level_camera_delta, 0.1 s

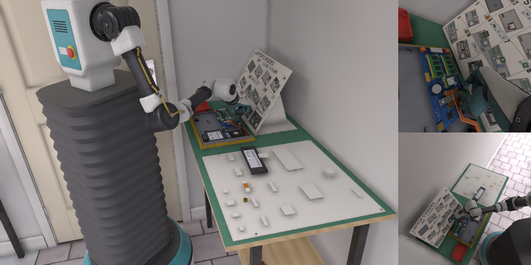R 130 622 1301, 3 100 3, 61 -4 79, 2, tips 16 34 107, 19 57 108, 6 45 62, -10 42 56, -22 42 51. Base. Camera 642, -3 46 89, 100 7 0

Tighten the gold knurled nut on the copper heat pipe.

R500500499500519500498t504515492i502485490m500499500r500499501l501499501 B500500500
